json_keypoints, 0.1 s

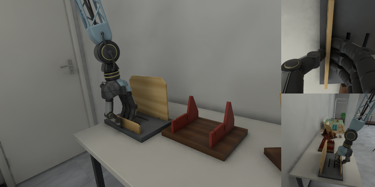R 615 -66 831, 9 0 -100, 99 13 9, 7, tips 0 -17 176, 30 13 178, 0 13 178, -30 12 178. Camera 347 -653 1104, 52 82 -26, 83 -55 -10
{"arm": {"points": [603.6, -66.1, 950.3, 601.7, -67.7, 829.6, 627.9, -64.2, 832.1], "thumb": [0.0, -17.1, 175.5], "index": [30.3, 12.7, 178.1], "middle": [0.0, 12.8, 177.9], "ring": [-30.3, 12.1, 178.3]}}

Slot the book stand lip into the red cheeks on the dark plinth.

{"arm": {"points": [603.6, -66.1, 950.3, 604.6, -67.3, 829.9, 624.9, -64.6, 831.8], "thumb": [0.0, -18.1, 175.5], "index": [30.3, 7.7, 178.1], "middle": [0.0, 7.8, 177.9], "ring": [-30.3, 12.1, 177.3]}}
